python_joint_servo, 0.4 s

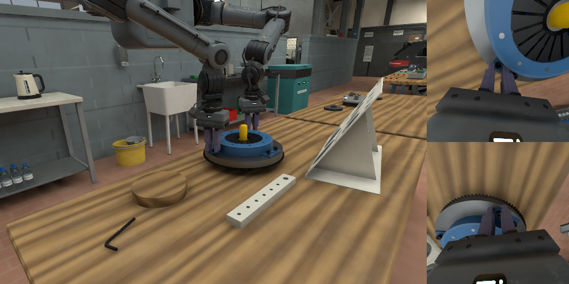R joints 83 25 -115 99 -63 -10 55, 421 -122 934, -1 0 -100, -95 -30 0, 18. L joints 82 24 -114 101 -65 -12 -51, 410 109 937, 0 0 -100, -59 -80 0, 18. Torso joints 560. Base. Camera 942 -670 1218, -65 68 -33, 73 68 -2
right.servo_j([1.446, 0.443, -2.006, 1.731, -1.102, -0.180, 0.964])
right.gripper.move(0.018)
left.servo_j([1.432, 0.425, -1.981, 1.760, -1.134, -0.208, -0.892])
left.gripper.move(0.018)
torso.move(0.560)
base.move(0.000, 0.000, 0.000)

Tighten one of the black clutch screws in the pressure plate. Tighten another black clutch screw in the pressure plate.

right.servo_j([1.443, 0.442, -2.006, 1.728, -1.100, -0.183, 0.966])
left.servo_j([1.424, 0.423, -1.983, 1.750, -1.128, -0.211, -0.888])
base.move(0.000, 0.000, 0.001)
